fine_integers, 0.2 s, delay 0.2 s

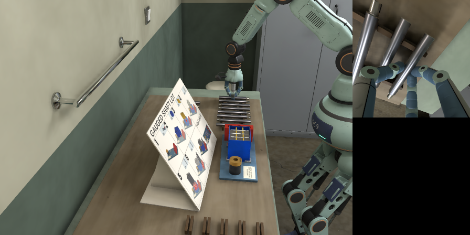R 334 -352 41, -1 0 -100, -33 -94 0, 8, tips 0 -22 146, 4 5 144, -6 5 144. Base. Camera 873 1107 750, -15 -87 -47, -98 18 -3
33405,-35191,4080,30946,-5304,-84,796,0,-2154,14597,443,508,14449,-589,489,14354,0,0,0

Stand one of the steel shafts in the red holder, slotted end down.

34090,-33724,9203,30721,-5266,724,1348,0,224,13320,-1929,-1141,12269,1649,-994,12396,20,14,-2
